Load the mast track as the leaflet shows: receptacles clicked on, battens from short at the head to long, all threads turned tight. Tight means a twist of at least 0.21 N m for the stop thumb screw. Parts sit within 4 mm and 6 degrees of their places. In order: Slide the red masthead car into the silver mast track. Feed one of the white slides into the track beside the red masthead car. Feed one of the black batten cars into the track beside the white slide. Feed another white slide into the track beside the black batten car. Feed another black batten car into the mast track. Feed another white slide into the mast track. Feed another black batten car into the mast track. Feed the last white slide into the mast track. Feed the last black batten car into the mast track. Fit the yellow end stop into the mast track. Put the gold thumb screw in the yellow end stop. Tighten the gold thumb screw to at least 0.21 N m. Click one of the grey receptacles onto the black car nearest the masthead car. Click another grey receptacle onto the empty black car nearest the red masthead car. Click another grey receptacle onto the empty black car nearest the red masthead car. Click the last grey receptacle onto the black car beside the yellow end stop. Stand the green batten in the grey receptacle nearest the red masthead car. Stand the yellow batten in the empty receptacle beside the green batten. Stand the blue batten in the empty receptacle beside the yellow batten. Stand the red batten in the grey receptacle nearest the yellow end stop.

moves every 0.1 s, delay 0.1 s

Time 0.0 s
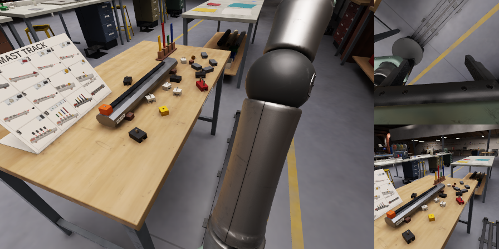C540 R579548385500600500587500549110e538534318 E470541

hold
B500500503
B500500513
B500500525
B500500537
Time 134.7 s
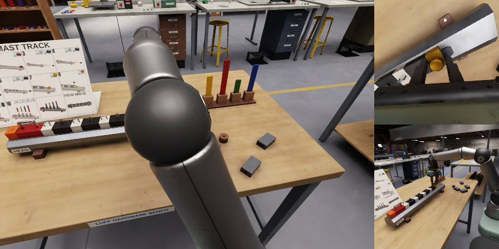C540 R475596382500600500599500487036e496534294 E490541

R500500500500445500500e508497503
R500499500500445500500
R499500500500447500500
R501500501500448500500
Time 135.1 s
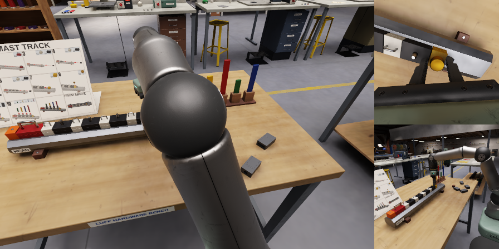C540 R475596382500600500569500572036e502532295 E490541

R500500500500447500500
R500500500500445500500
R500500500500445500500e506499502
R500500500500445500500
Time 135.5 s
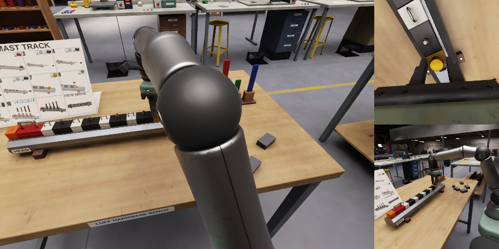C540 R475596382500600500504500600036e505532297 E490541

R500500499500446500500
R501500500500450500500
R500500500500459500500
R500500501500469500463
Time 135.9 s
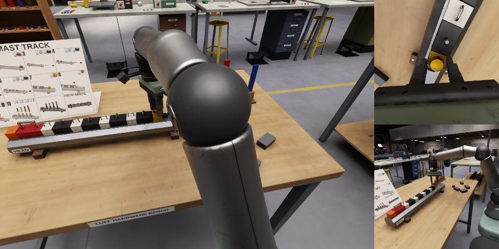C540 R475596382500600500433500574036e508531298 E490541

R500500500500483500500
R500500500
hold
R500500500500502500500
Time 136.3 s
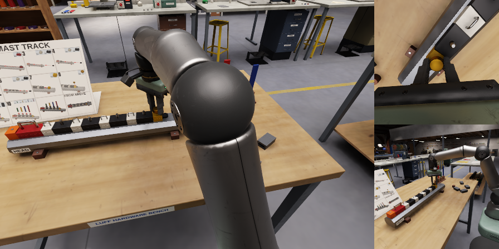C540 R475596382500600500418500558026e509531298 E490541

R500500500500512500500
R500500500500524500500e495500497
R500500500500538500500
R500500500500548500500
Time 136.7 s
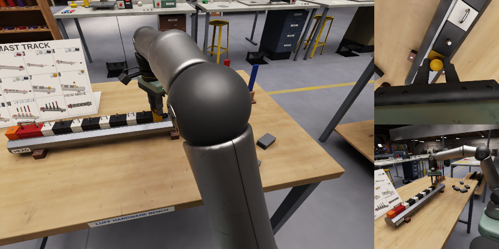C540 R475597382500600500436500577026e508531298 E490541

R500500500500553500500
R500500500500555500500e491502496
R500500500501555500500
R500500500500555500500
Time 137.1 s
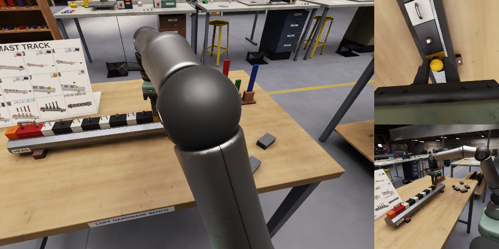C540 R475597382500600500522500598026e504532296 E490541

R500500500500554500500
R500500500500554500500
R500500500500554500500e488503496
R500500500500554500500
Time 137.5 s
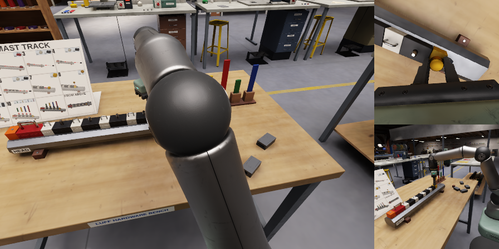C540 R475597382500600500581500558026e502532295 E490541

R500500500500554500500
R500500500500553500500
R500500500500554500500
R500500500500555500500e486506497
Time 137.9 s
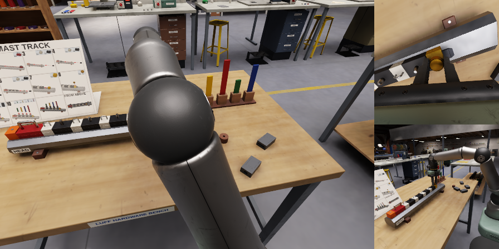C540 R475597382500600500595500470026e496534294 E490541

R500500500500555500500
R500500500500555500500
R500500500500554500500
R500500500500553500500e483509498
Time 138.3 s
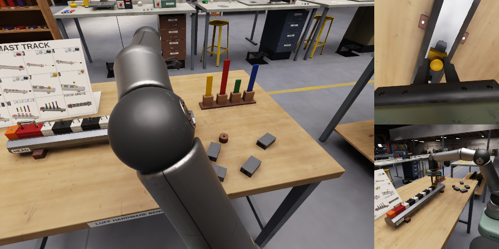C540 R475597382500600500551500414026e491536293 E490541

R500500500500554500500
R500500500500555500500
R500500500500555500500
R500500500500555500500e481513500
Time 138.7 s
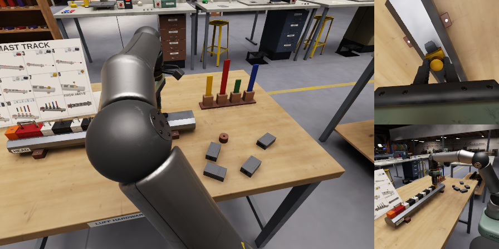C540 R475596382500600500470500404026e484540292 E490541

R500500500499554500500
R500500500499551500500
R500500500500542500500
R500500500500531500500
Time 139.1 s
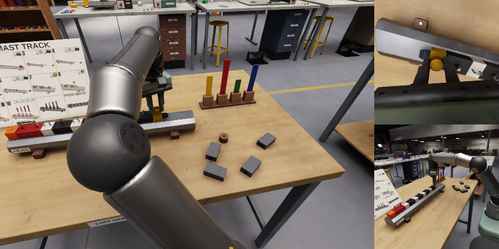C540 R475596382500600500411500454026e477545292 E490541

R500500500500517500500
hold
hold
R500500500500500500510
